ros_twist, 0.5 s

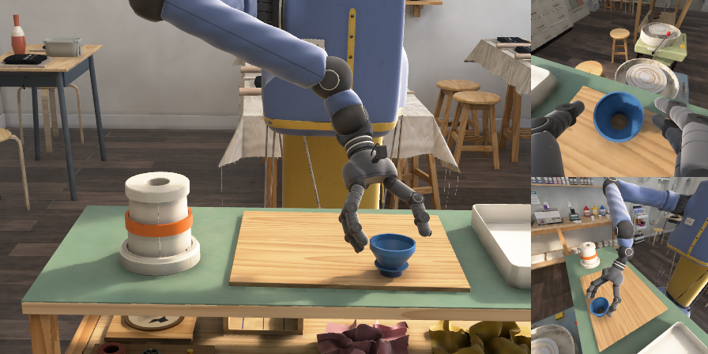R 868 160 93, 63 35 -69, 44 -90 -6, 115, tips 0 -70 177, 15 68 178, -15 67 178. Camera 2259 97 664, -94 -12 -32, -13 99 1

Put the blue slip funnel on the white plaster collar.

twist: {linear: {x: 0.001, y: 0.000, z: -0.032}, angular: {x: 0.00, y: 0.00, z: 0.00}}
gripper: {position: 0.102}
thumb: {thumb_x: 0.000, thumb_y: 0.007, thumb_z: 0.000}
index: {index_x: 0.000, index_y: -0.010, index_z: 0.000}
middle: {middle_x: 0.000, middle_y: -0.015, middle_z: 0.000}
